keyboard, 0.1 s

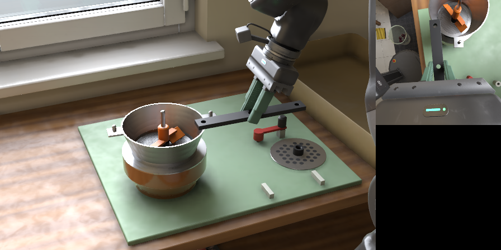R 119 602 1006, -38 92 -12, -31 0 95, 25. Camera 1571, 0 53 85, 100 1 0

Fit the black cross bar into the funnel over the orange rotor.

> a23 r6 w2 x25
